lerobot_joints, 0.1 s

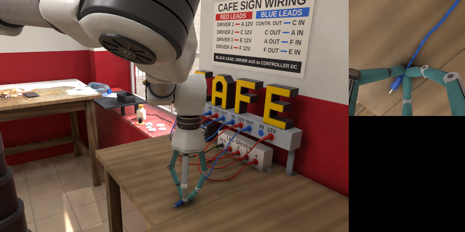R joints 90 69 -120 126 71 -66 137, 428 -325 11, -1 0 -100, 24 -97 0, 0, tips 0 -10 199, 2 2 199, -5 4 197. Torso joints 391. Base. Camera 54 -809 433, 54 78 -30, 82 -57 0
{"j1.pos": 90.2, "j2.pos": 69.2, "j3.pos": -120.1, "j4.pos": 125.7, "j5.pos": 70.6, "j6.pos": -66.0, "j7.pos": 136.9, "grip.pos": 0, "thumb_x.pos": 0.0, "thumb_y.pos": -10.2, "thumb_z.pos": 198.8, "index_x.pos": 2.0, "index_y.pos": 1.8, "index_z.pos": 199.1, "middle_x.pos": -5.1, "middle_y.pos": 3.9, "middle_z.pos": 197.1, "t1.pos": 391.3, "forward.pos": 0.0, "left.pos": 0.0, "turn_left.pos": 0.0}

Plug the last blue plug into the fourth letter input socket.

{"j1.pos": 90.2, "j2.pos": 69.2, "j3.pos": -120.1, "j4.pos": 125.7, "j5.pos": 70.6, "j6.pos": -66.0, "j7.pos": 136.9, "grip.pos": 3, "thumb_x.pos": 0.0, "thumb_y.pos": 3.4, "thumb_z.pos": 194.2, "index_x.pos": -14.9, "index_y.pos": -8.0, "index_z.pos": 191.2, "middle_x.pos": 5.6, "middle_y.pos": -3.7, "middle_z.pos": 192.6, "t1.pos": 391.3, "forward.pos": 0.0, "left.pos": 0.0, "turn_left.pos": 0.0}
